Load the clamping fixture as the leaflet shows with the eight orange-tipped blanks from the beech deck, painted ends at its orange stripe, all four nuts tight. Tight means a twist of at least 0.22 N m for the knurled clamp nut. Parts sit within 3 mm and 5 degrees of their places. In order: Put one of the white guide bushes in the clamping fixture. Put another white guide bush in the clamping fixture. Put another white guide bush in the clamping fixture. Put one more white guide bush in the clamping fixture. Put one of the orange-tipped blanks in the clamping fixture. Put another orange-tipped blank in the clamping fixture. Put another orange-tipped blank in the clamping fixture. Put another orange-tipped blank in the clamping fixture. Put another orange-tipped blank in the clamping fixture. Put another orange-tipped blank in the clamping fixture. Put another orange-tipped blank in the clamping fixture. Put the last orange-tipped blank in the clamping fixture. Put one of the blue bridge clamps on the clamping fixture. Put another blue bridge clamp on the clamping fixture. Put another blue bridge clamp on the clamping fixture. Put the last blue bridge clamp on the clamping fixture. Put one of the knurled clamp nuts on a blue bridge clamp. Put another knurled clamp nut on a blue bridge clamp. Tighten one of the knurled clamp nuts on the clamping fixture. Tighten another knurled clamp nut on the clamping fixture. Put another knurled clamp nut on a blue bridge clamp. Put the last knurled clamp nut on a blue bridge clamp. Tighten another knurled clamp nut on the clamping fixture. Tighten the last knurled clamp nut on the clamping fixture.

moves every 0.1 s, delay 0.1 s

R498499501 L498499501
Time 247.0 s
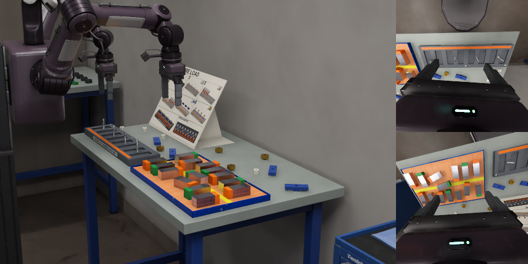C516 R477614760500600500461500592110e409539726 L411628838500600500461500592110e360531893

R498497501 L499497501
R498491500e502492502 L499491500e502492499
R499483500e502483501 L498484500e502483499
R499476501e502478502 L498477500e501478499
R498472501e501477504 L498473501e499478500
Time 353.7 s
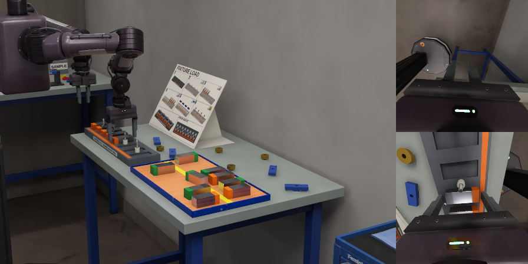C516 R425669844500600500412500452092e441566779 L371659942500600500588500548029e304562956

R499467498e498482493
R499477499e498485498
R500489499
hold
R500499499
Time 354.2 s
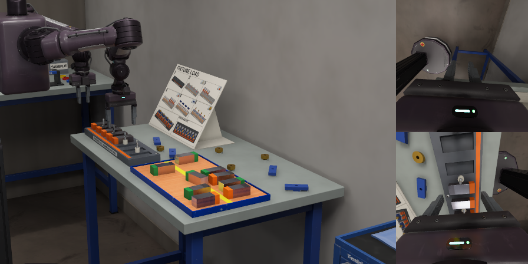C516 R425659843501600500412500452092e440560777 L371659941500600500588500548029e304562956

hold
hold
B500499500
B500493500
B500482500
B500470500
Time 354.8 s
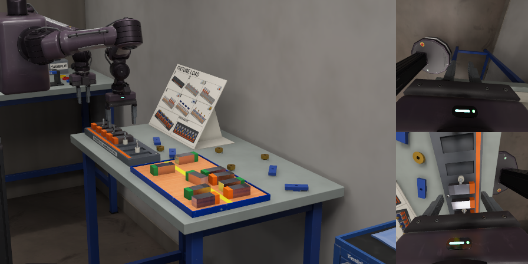C516 R426658842501600499412500452092e442560774 L372659940500600499587500548029e306562953

B499459500
B499449500
B499443500
B499440500
B499440500
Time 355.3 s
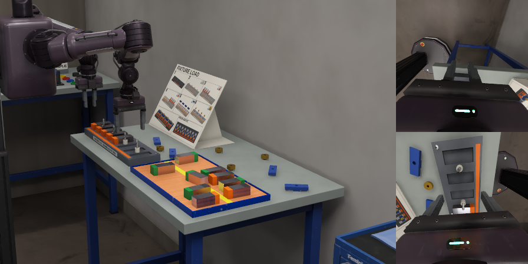C516 R438659818500600500412500452092e455561749 L385659916500600500588500548029e319562928

B499443500
B499449500
B500457500
R498499501 B500467500
B500478500
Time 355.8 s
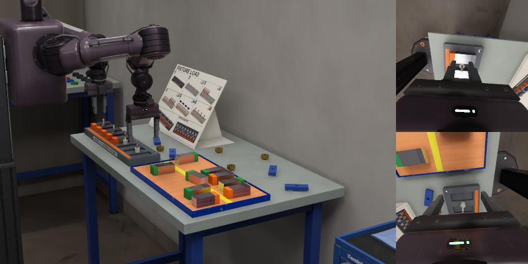C516 R451659795500600500412500452092e465560729 L397659893500600500587500548029e330562908

B500490500
hold
hold
hold
hold
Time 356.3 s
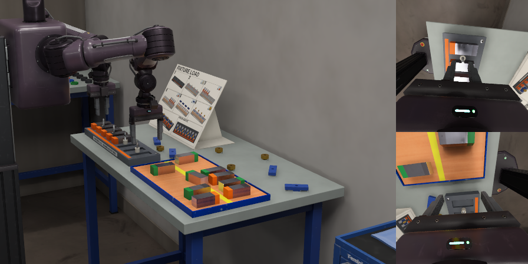C516 R453658791500600500412500452092e468560724 L399659889500600499587500549029e332562903

hold
hold
hold
hold
R507500491
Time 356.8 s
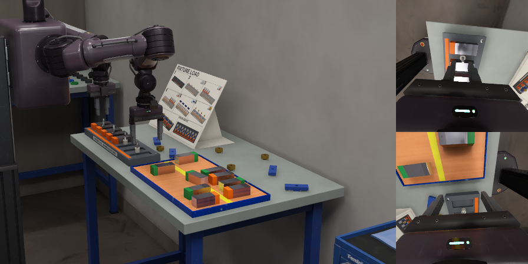C516 R453659790500600500412500452092e468560724 L400659888500600500588500548029e332562903

R516501481
R527503470
R535504462
R539504457500501500500e490501462
R540504456e488500464
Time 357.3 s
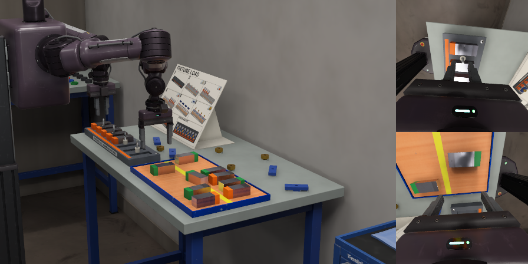C516 R467660776500600500412500453092e465562706 L400659888500600500588500548029e332562903

R541504456e488504469
R541504456e488504472
R540504456500501500500e489504477
R540504456e491504483
R541504455e494504489
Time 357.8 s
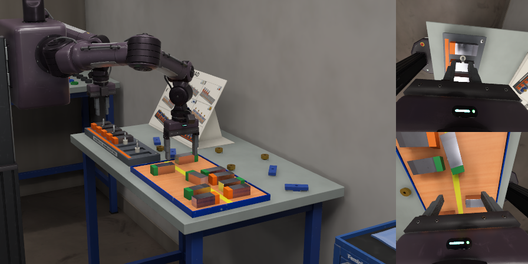C516 R490663752500600500411500454092e458564691 L400659888500600500587500548029e332562903

R541504456e496502493
R540504457500501499500e499504498
R541503457e502507502
R540504456e505508506
R540504458e508507511
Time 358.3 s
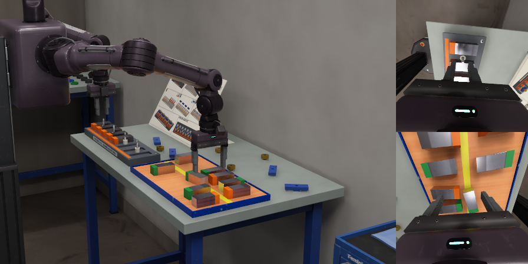C516 R513665728500600501411500455092e457567689 L400659888500600500587500548029e332562903

R535503462499501499500e510509515
R529502469
R519501479
R511500488
R504499495
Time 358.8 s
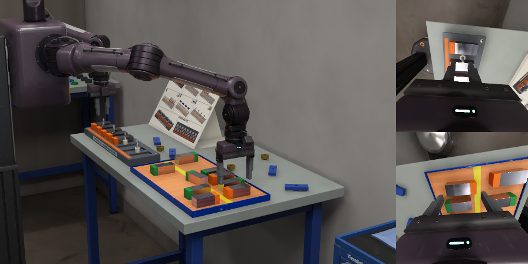C516 R529667711500600500411500455092e461570696 L400659888500600500588500548029e332562903

hold
hold
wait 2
R498499500
R497499500
hold
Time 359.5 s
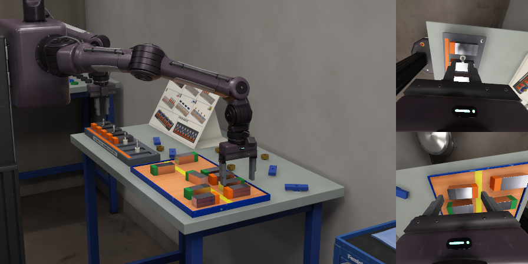C516 R530667711501600500411500455092e461570696 L400659888500600500587500548029e332562903

hold
hold
R498504500
R497510499
R498514499
R499514500
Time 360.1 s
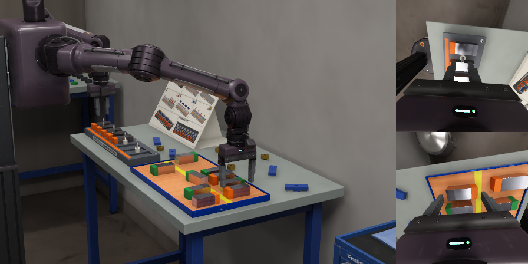C516 R530670710501600500411500455092e462572696 L400659888500600500587500548029e332562903

R499511500
R498506500
R498502500
hold
hold
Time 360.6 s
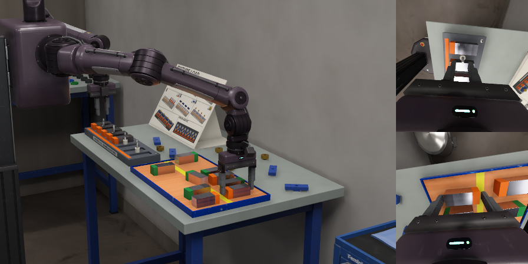C516 R529675710501600500411500455092e462574697 L400659888500600500588500548029e332562903

hold
R499499500500500500477
hold
hold
hold
hold
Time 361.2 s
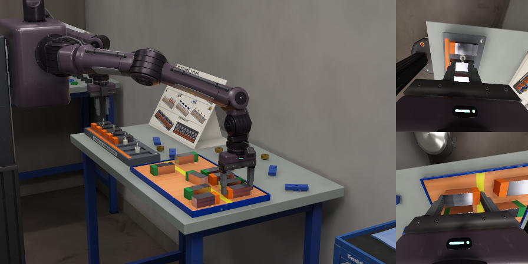C516 R530675710500600500411500455080e462574697 L400659888500600500587500548029e332562903

hold
R498492501
R498481501
R494470505
R487461513
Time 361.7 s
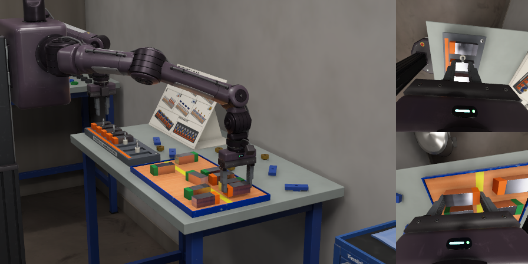C516 R530672710500600500411500455080e461572696 L400659888500600500588500548029e332562903

R478463525
R469473537
R463485545500499501500e496493495
R461493548e500495501
R461498548e502499503
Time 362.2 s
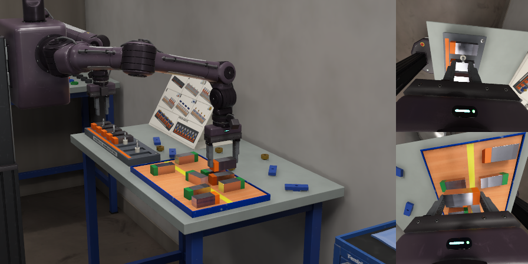C516 R515656728501600500411500455080e456565688 L400659888500600500587500548029e332562903

R461499548e505498508
R460499547501499500500
R460498547
R460499547
R461500547
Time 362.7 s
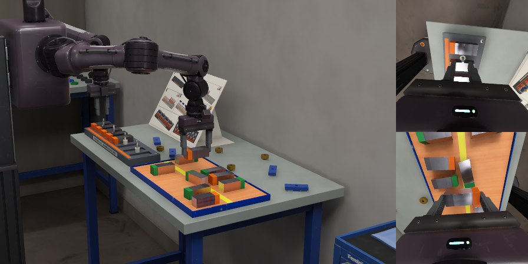C516 R494656755501600500411501454080e460565694 L400659888500600500588500548029e332562903

R461499548500499501500e515493534
R461499548e515487541
R461499546e513490542
R461499546e511496544
R461499546500499500500e509499547
